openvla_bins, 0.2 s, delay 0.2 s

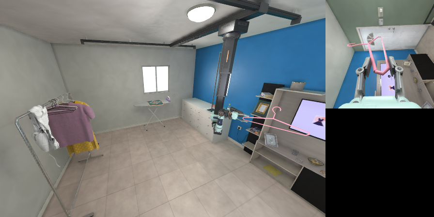R 845 102 1092, 69 25 -68, 2 93 36, 44. Base. Camera 1938, -2 -93 -36

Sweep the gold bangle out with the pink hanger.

128 128 128 128 128 128 93 150 155 141
